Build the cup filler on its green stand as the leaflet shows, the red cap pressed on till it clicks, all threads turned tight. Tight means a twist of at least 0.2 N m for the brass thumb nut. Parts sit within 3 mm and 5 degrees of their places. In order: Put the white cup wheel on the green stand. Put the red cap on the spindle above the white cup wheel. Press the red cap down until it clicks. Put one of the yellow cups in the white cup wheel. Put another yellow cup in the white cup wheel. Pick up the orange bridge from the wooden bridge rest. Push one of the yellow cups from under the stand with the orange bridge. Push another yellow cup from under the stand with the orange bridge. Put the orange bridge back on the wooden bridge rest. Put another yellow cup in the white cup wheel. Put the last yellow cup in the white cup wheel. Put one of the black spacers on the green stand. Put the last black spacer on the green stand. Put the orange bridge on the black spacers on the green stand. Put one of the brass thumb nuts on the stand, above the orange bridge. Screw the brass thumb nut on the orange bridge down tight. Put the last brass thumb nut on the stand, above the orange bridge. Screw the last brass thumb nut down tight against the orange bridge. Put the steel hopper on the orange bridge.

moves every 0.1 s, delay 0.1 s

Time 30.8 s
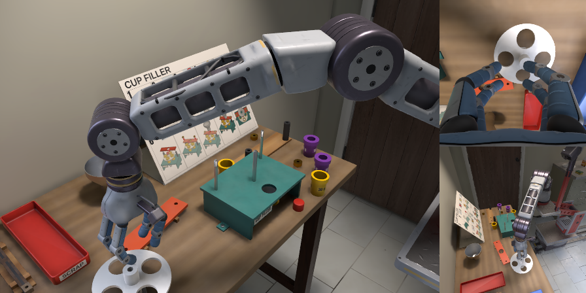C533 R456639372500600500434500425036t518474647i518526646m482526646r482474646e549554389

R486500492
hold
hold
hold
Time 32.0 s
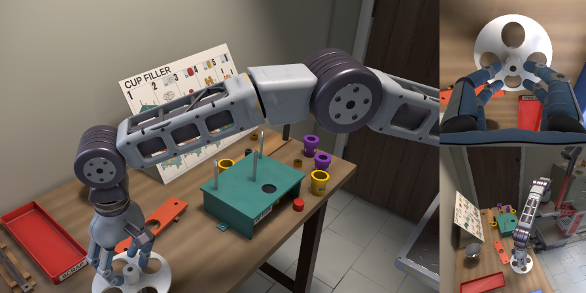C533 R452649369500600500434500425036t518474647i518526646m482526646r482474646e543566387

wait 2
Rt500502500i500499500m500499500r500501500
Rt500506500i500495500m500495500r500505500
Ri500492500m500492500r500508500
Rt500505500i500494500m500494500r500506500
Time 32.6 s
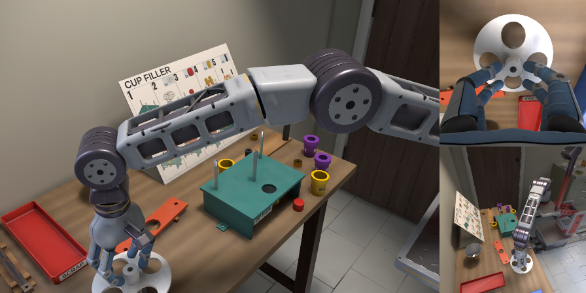C533 R452649369500600499434500425032t518476647i518525646m482525646r482475646e543566387

Rt500505500i500501500m500496500r500504500
Rt500501500i500499500
Rt500509496i500486495m500489496r500511496
Rt500516493i500473489m500478490r500522490
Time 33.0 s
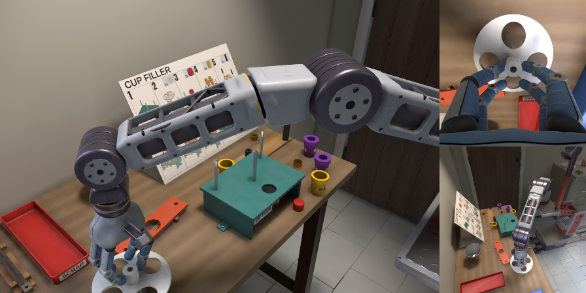C533 R452649369500600499434500425025t518481647i518523647m482518646r482482646e543566387

R500499500t500522489i500466483m500471485r500529485
R500490500i500468484m500480489r500520489
R500479501t500517493i500476490m500490496r500510496
R503463503t500510497i500485495m500499501r500501501
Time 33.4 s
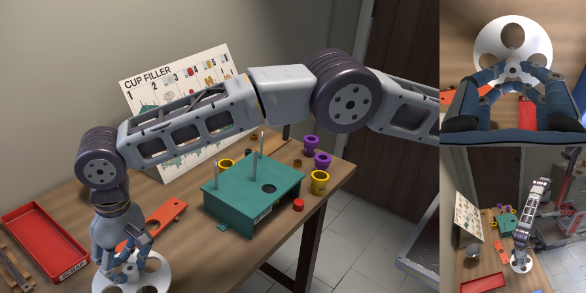C533 R452648369500600500434500425020t518483646i518519646m482505641r482495641e543566387

R507453508i500484495
R515451516t500513496i500481493m500495498r500505498
R522457524500499499500t500515494i500479492m500492496r500508496
R529465531t500516494i500478491m500491496r500509496
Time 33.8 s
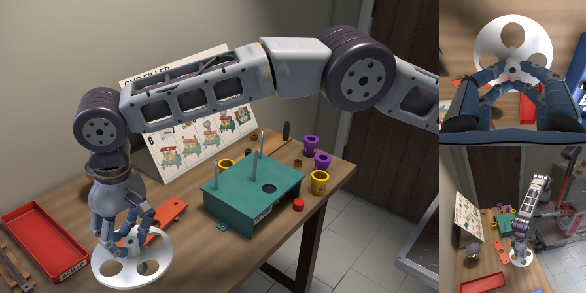C533 R455632373500600500434499425021t518482647i518519646m482507643r482494643e548555389

R534473536t500517494i500476491m500490496r500510496
R537480539t500517493i500476490m500490495r500510495
R538483540i500476491m500490496r500509496
R538485540501499500500t500514494i500479492m500493497r500507497
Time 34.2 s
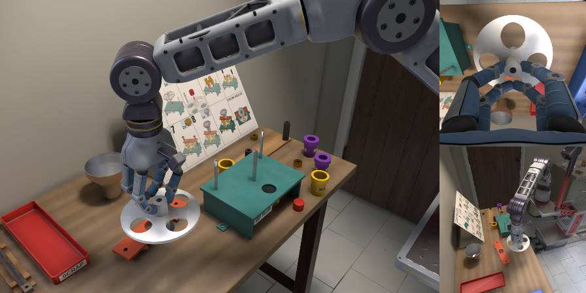C533 R469620387500600499434500425020t518482647i518519646m482506642r482494642e560536397

R538485540t500513495i500481493m500495498r500505498
R538486540t500511496i500483494m500497499r500503499
R537486540500500499500t500510496i500484494m500498499r500502499
R537485540i500485495m500499499r500501499
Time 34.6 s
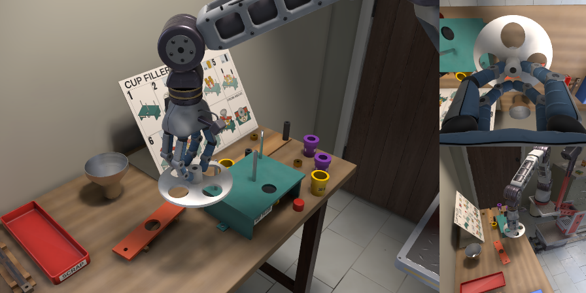C533 R484614404499600500435500424021t518482647i518519647m482506643r482494643e574522405

R538485540t500509497i500486496r500501500
R538485540m500499500
R537485539500499499500t500510497i500485495
R537486539i500486495
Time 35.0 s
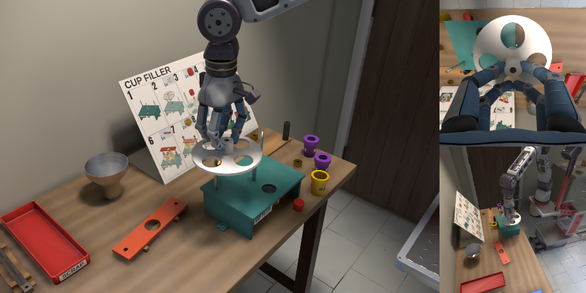C533 R500608421500600500435500424021t518482647i518519647m482507643r482493643e588513411

R535488537
R525497527t500508497i500488496m500501500r500499500
R514506515t500507498i500490497m500502501r500498501
R506508506t500506498i500491497m500503501r500497501
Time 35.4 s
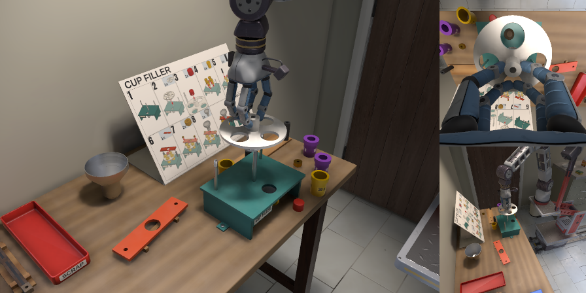C533 R513604436500600500436500423021t518482647i518519647m482507644r482493644e599507415

Rm500503501r500497501
Rt500506498i500492498m500503501r500497501
hold
R499500500i500491497m500500499r500500499
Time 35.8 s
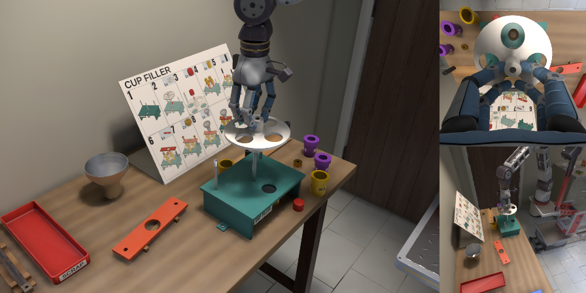C533 R515606437500600500436500423022t518481647i518520647m482510645r482490645e599507416

R499503499500500501500i500490496m500499499r500501499
R500506499
R500508499500500501500t500509496i500487495m500497499r500503499
R500510499t500510496i500485495m500495498r500505498
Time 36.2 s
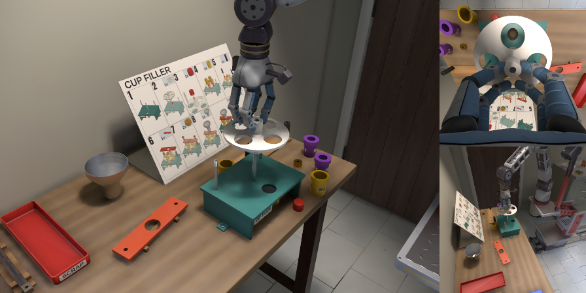C533 R514607437499600500436500423022t518481647i518519647m482510644r482490644e599507416

R500516499t500511496i500484495m500494498r500506498
R501523500t500512496i500483494m500495498r500505498
R500528500
R500530500t500511496i500484494m500497499r500503499
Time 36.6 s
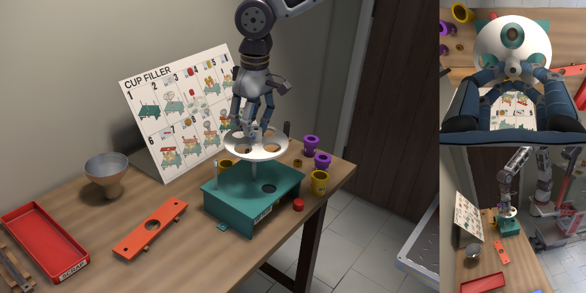C533 R514614437499600500436499423021t518482647i518519647m482507643r482493643e597509416

R500531500t500510497i500485495m500499500r500501500
R500529500t500509497i500487495
R500521500m500500501r500499500
R500513500t500508497i500489496m500501500r500499500
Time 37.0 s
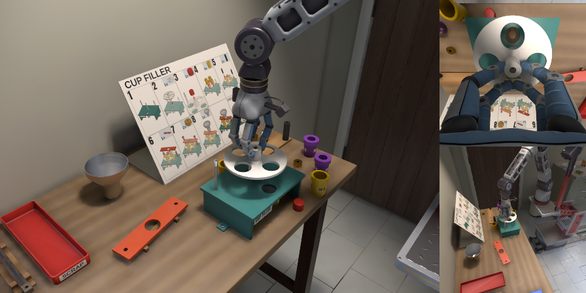C533 R514627437499600500436499423021t519482647i518519647m482507643r482493643e591511418

R500506500m500502500r500498500
Rt500507498i500490497r500498501
Rt500508497
Rt500509497i500487496m500498500r500502500
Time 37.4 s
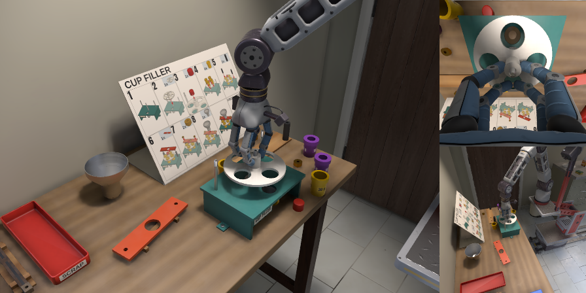C533 R514630437499600500436499424022t519481647i518519647m482509643r482491644e589513418

R500500500t500507497i500490496
Rt500502499i500496499m500499500r500501499
R500501500t500499500i500501500m500502500r500498500
hold
Rt500499500i500501500m500503500r500497501
Rt500499500i500501500
Rt500497500i500503500m500504500r500496500
Rt500494499i500506499m500510501r500490501
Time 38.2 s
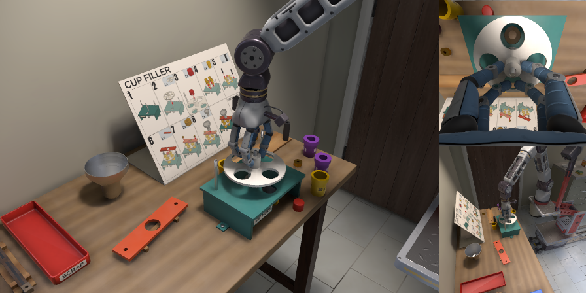C533 R514631437499600500436499424026t519479647i518521647m482510644r482490644e589513418

Rm500512502r500487501
R500499500m500511502r500489502
R500497500i500501500m500507502r500493502
R500490500m500504501
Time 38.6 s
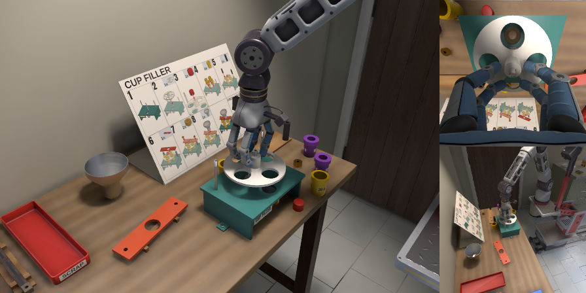C533 R514631437499600500436499424037t519474646i518526646m482521645r482478645e589513418

R501481499
R507471498t500501500r500499500
R515467496m500501500
R530478492500500499500r500499500
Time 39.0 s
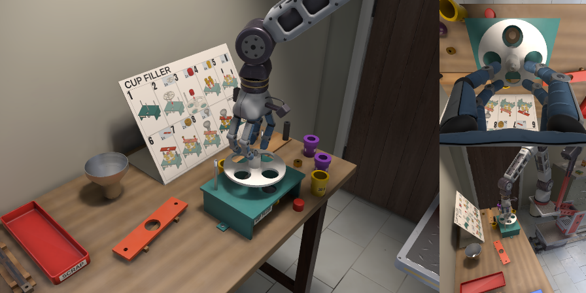C533 R515623437499600500436499423037t519474646i518527646m482525646r482475647e594510417

R544494487
R551505485
R551509486
R546519487
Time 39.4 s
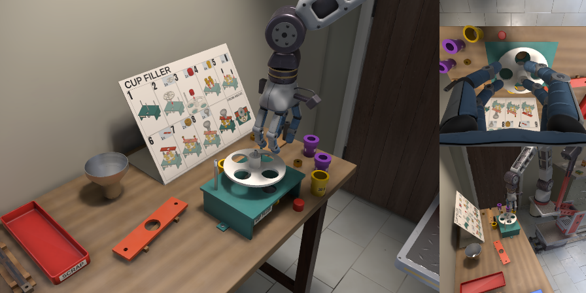C533 R531618432499600500436500423036t519474646i518527646m482526646r482474647e608504413

R540529489
R528541492
R516547495
R507552498
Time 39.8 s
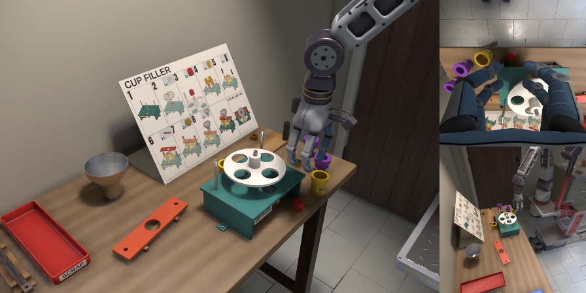C533 R548630428499600500436500424036t519474646i518527646m482526646r482474647e614502412

R502549499
R500539500
R500526500
R500513500
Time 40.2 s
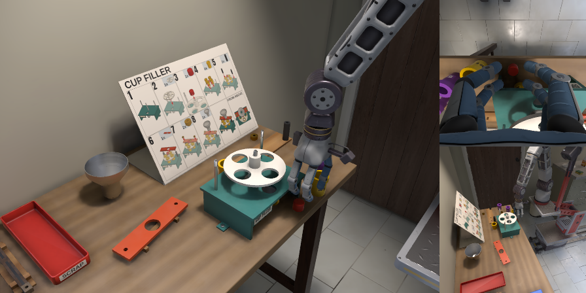C533 R549650427500600500436500424036t519474646i518527646m482526646r482474647e599507415

R500505500
R500500500
hold
R500501500
R500507500
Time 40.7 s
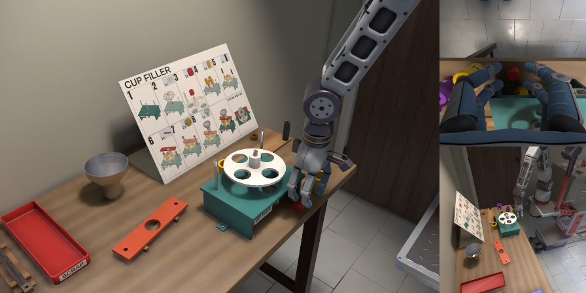C533 R550653428500600500435500424036t519474646i518527646m482526646r482474647e596509416

R499513501
R499518501
R500519500
R501517500
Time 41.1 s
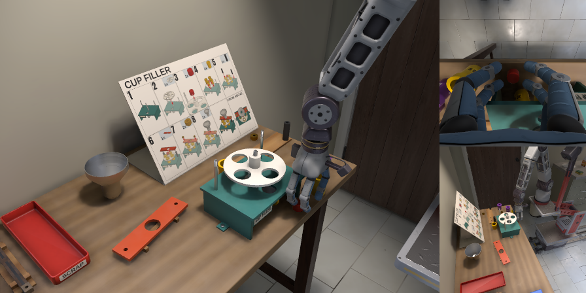C533 R549658428500600500435500424036t519474646i518527646m482526646r482474647e592511417

R500511500
R499505500
R500502500
hold
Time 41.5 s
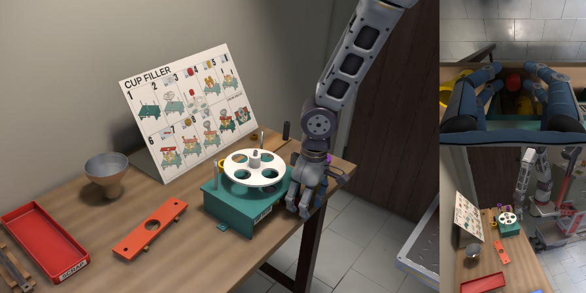C533 R549663428500600500435500424036t519474646i518527646m482526646r482474647e587514418

hold
Rt500501500i500498500m500499500r500502500
Rt500505500i500495500m500496500r500505500
Rt500508500i500492500m500492500
Rt500504500i500495500m500491500r500505500
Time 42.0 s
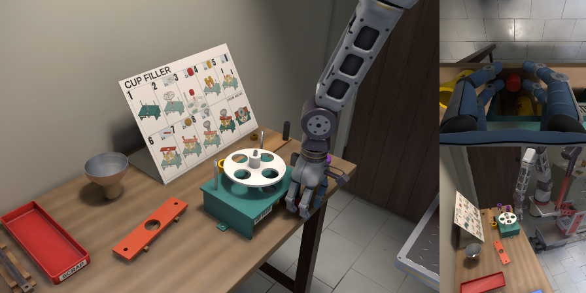C533 R549663428500600500435500424030t519477646i518524647m482524646r482477647e587514419

Rt500504500i500495500m500496500r500505500
Rt500501500i500498500m500499500r500501500
Rt500507498i500489496m500489496r500512496
Rt500516493i500476489m500475489r500526488
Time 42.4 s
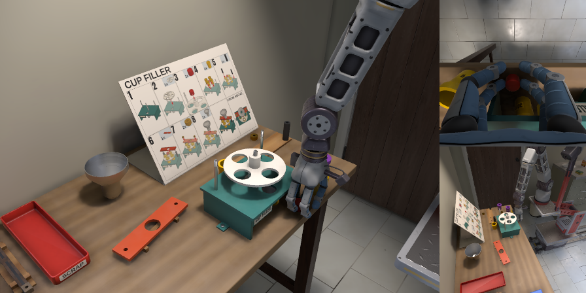C533 R549663428500600500435500424020t519482646i518518646m482520647r482479647e587514419

Rt500524488i500467481m500463480r500538480
Rt500517491i500477487m500465481r500535481
Rt500509496i500488494m500470486r500529486
Rt500501499i500498499m500479491r500520492
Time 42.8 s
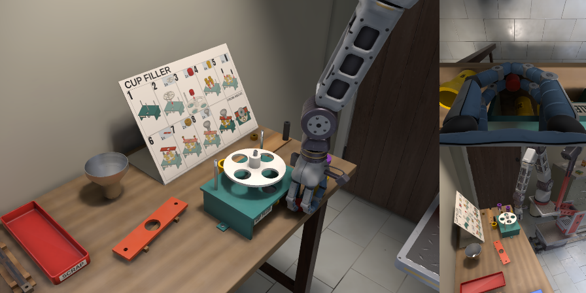C533 R549663428500600500435500424000t519493642i518503640m482519646r482481646e587514419

R500499499t500494502i500507504m500489497r500510497
R502496498t500490503i500514505m500496499r500503499
R504490497
R503480497t500502499i500499499m500486495r500513495
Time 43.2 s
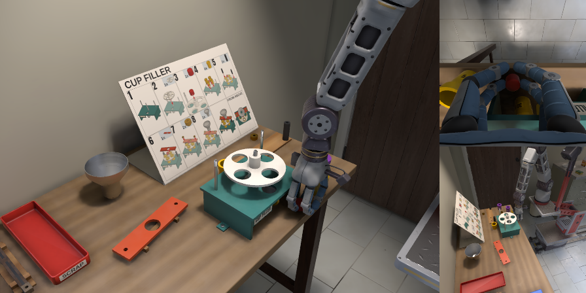C533 R550662427500600500435500424010t519485645i518512644m482519647r482480646e588513418

R501469499t500514494i500482491m500474488r500526489
R500458500t500523488i500468481m500462478r500538479
R499452501t500519489i500473483m500460476r500540477
R495449501t500512493i500483490m500465480r500535481
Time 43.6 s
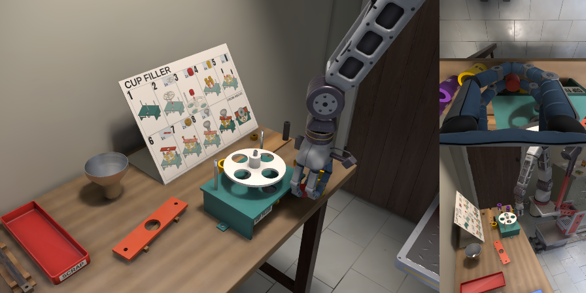C533 R550648427500600500436500424000t519493641i518503639m482518646r482481646e599507415

R490450502t500505497i500493496m500473487r500527488
R481454503t500498500i500502501m500482493r500517493
R471460505t500491503i500511505m500492498r500508498
R461469507t500489504i500515506m500497500r500503500
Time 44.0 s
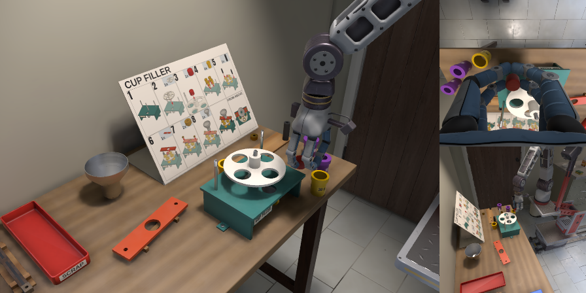C533 R545628428499600500436500424000t519491642i518505640m482519646r482481646e614502411

R456476508t500496502i500506503m500490497r500510497
R454482508t500512495i500485492m500474488r500526489
R457486508t500524487i500468480m500461477r500539478
R470498506t500522487i500470480m500459474r500541475
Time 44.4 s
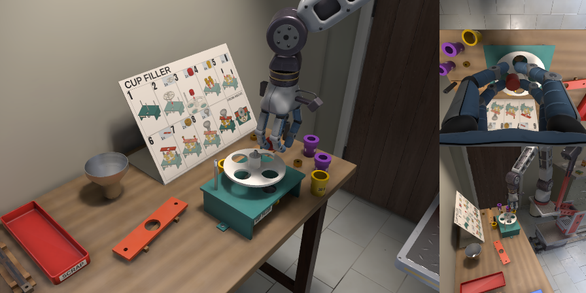C533 R527618431500600500436500424000t519491642i518505640m482518646r482481646e607504413

R485508503t500513493i500482490m500463479r500537479
R495508500t500506497i500491496m500471486r500529486
Rt500499500i500500501m500480492r500520492
R500500500t500492503i500509504m500490497r500510497
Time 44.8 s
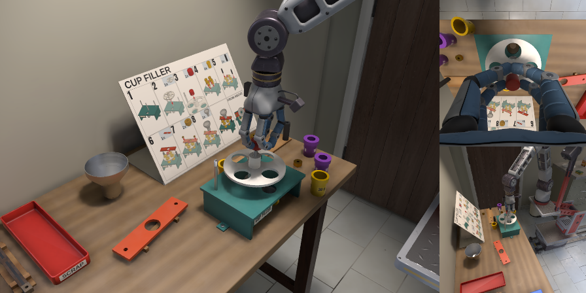C533 R521619432500600500436500423000t519492641i518503639m482518646r482481646e599507414

Rt500489504i500516506m500497499r500503499
Ri500513505
Rt500500501i500502501m500491497r500509497
Rt500515494i500481491m500474489r500526489
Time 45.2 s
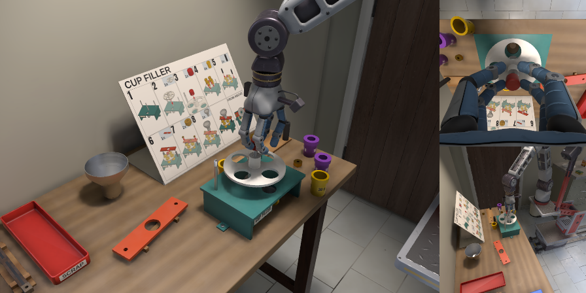C533 R521619432500600500436500423019t519482645i518516645m482520646r482480646e599507414

Rt500525487i500466480m500461478r500539478
Rt500522487i500469480m500459475r500541475
Rt500513493i500482489m500462479r500538479
Rt500506496i500491495m500470485r500529486
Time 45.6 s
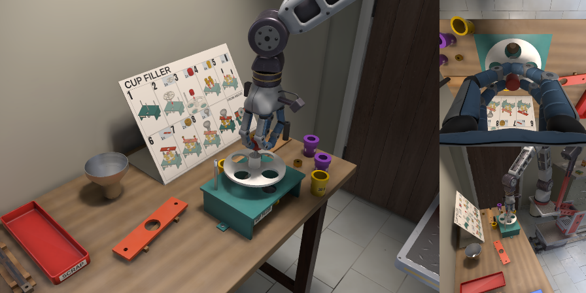C533 R521619432500600500436500423000t519493641i518503639m482518646r482481645e600507414

Rt500499500i500499500m500479491r500520492
Rt500493503i500509504m500489496r500511497
Rt500489504i500516506m500497499r500503499
Rt500494503i500509504m500491498r500508498
Rt500510496i500488494m500475490r500524490
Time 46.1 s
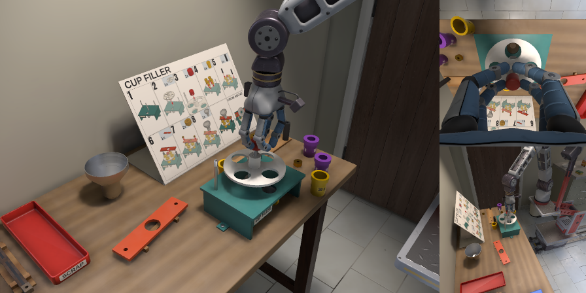C533 R521619432500600500436500423008t519486644i518510643m482519646r482480646e600507414

Rt500524488i500469481m500461478r500539478
Rt500523487i500469480m500459475r500542475
Rt500513492i500482489m500462478r500538478
Rt500506497i500491496m500471486r500530486
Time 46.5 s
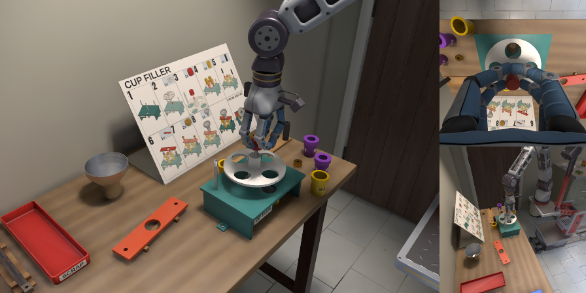C533 R521619432500600500436500423000t519493641i518503639m482518646r482481646e600507414

R500501500t500499500i500500501m500479492r500521492
R498503500t500493502i500509504m500489496r500511496
R497506501t500488504i500516506m500497499r500503499
R498507501t500493503i500510504m500493498r500507498
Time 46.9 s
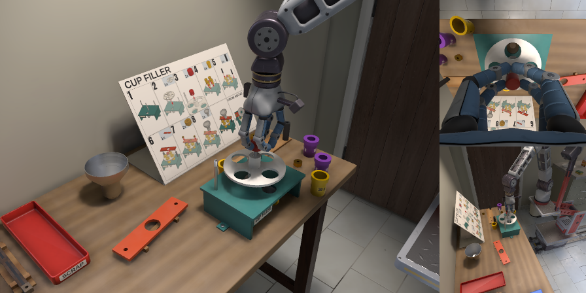C533 R520620432500600500436500423003t519488642i518507641m482519646r482480646e599507414

R500508500t500509496i500488494m500476489r500524489
R500508500t500524488i500469481m500462478r500539478
R500509500t500524487i500468480m500459475r500542475
R500509500t500514492i500481488m500461477r500539478
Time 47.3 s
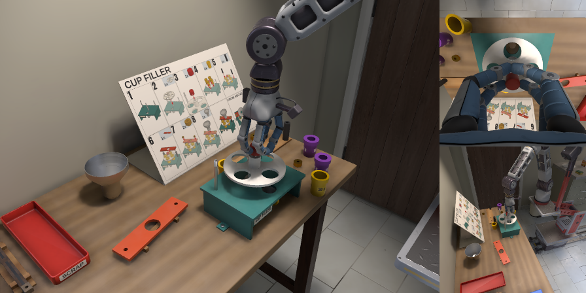C533 R520623432500600500436500424000t519493640i518503638m482518645r482481645e597508415

R500508500t500507496i500489495m500469484r500531485
R500508499t500501500i500498500m500478491r500522491
R500511499t500494502i500507503m500488496r500513496
R501512499t500488504i500516506m500498500r500503500
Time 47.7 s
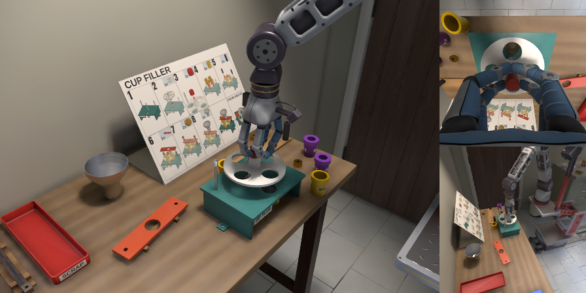C533 R520626432499600500436500424000t519491641i518504640m482516645r482482645e596509415

R502511499
Rt500502499i500498499m500487496r500515495
R501504499t500519492i500475487m500471486r500531485
Rt500527486i500464478m500461476r500541476
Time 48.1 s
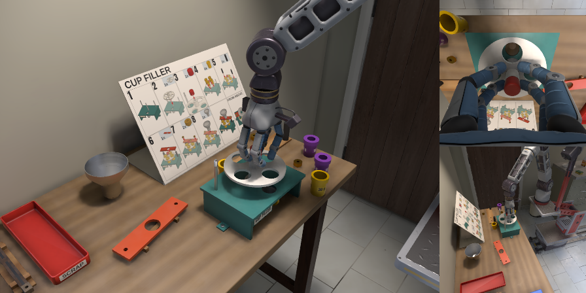C533 R520629432499600500436500424011t519485643i518512643m482517645r482481646e594510415

Rt500519490i500474484m500462477
Rt500510494i500486492m500469483r500534482
Rt500504498i500495498m500477490r500525489
Rt500497501i500503502m500486495r500516494
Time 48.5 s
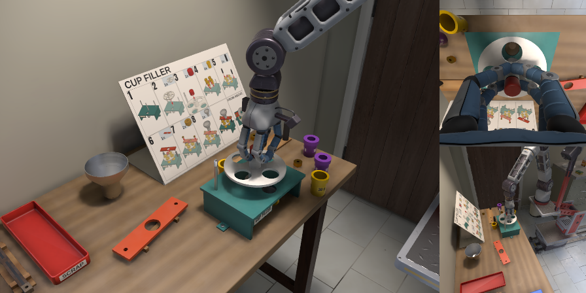C533 R520629432499600500436500424000t519493641i518503639m482515644r482482645e594510415

Rt500490504i500513506m500496500r500506499
Rt500489504i500515506m500500501r500502500
Rt500496502i500507503m500494499r500508498
Rt500513495i500484492m500477490r500525489
